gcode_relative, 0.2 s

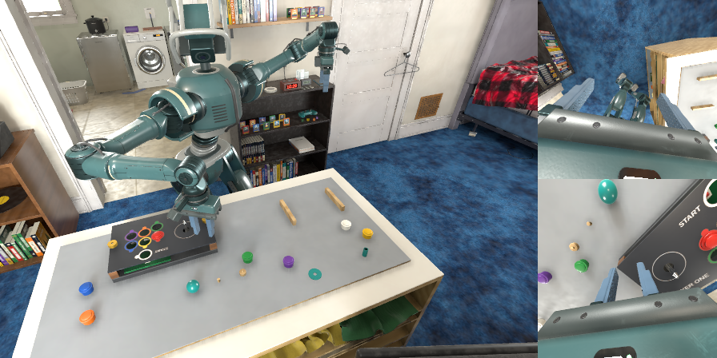R 359 -440 972, 0 0 -100, -95 -33 0, 34. L 370 347 1172, 0 0 -100, 50 -86 0, 110. Base. Camera 841 -830 1573, -44 68 -58, 85 53 -2

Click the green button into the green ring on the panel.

T1 G91 G1 X45.5 Y17.1 Z-16.2 A0.5 B-0.1 C3.3 S34.1
